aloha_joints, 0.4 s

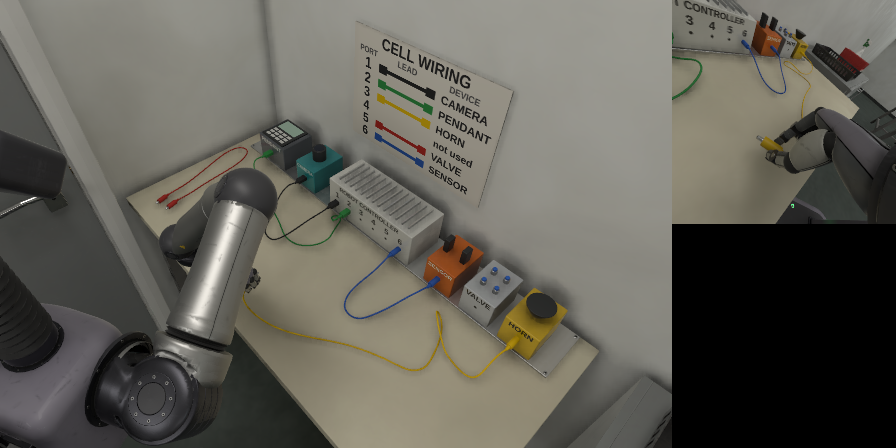R joints 116 2 44 108 95 82 17, 430 -50 74, 34 -4 -94, -11 -99 0, 4, tips 14 27 105, 14 48 106, 6 38 53, -8 36 47. Torso joints 768. Base. Camera -87 -435 905, 65 23 -72, 33 -94 -1
[2.027, 0.029, 0.771, 1.887, 1.661, 1.428, 0.290, 0.04, 0.014, 0.027, 0.105, 0.014, 0.048, 0.106, 0.006, 0.038, 0.053, -0.008, 0.036, 0.047, 0.768, 0.000, 0.000, 0.000]

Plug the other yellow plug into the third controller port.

[2.024, 0.029, 0.769, 1.879, 1.660, 1.427, 0.281, 0.00, 0.015, 0.039, 0.101, 0.015, 0.037, 0.102, 0.006, 0.038, 0.053, -0.008, 0.036, 0.047, 0.768, 0.046, 0.001, -0.002]
